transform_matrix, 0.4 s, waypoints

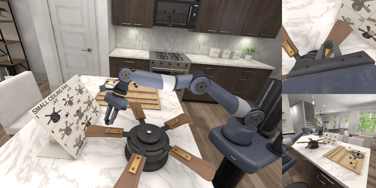R 773 -197 185, 42 21 -88, 44 -90 -1, 26. Base. Camera 871 326 614, -38 -79 -47, -91 40 7
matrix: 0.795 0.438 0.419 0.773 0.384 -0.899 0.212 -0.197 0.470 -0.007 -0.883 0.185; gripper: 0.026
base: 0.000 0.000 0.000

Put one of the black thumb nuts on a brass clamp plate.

matrix: 0.798 0.433 0.419 0.772 0.380 -0.901 0.208 -0.197 0.467 -0.007 -0.884 0.160; gripper: 0.016
